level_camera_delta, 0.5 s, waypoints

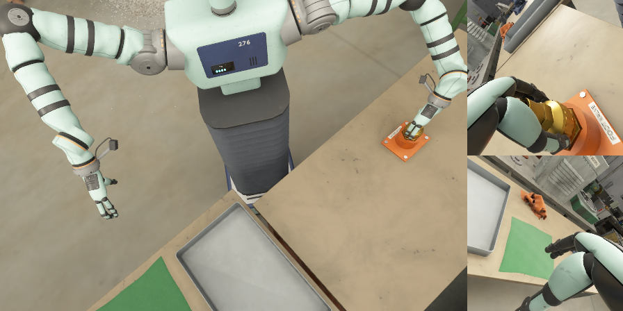R -467 771 250, 0 100 0, 15 0 -99, 81, tips 13 -10 103, 18 89 104, 3 90 105. L 478 1017 533, 0 100 0, 63 0 77, 48, tips 14 -9 105, 19 -69 105, 4 -71 105. Base. Camera 1112, -14 90 42, 99 16 0

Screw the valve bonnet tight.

R501500499 L503501498499625501486t497490499i499505499m501507499 B500500500
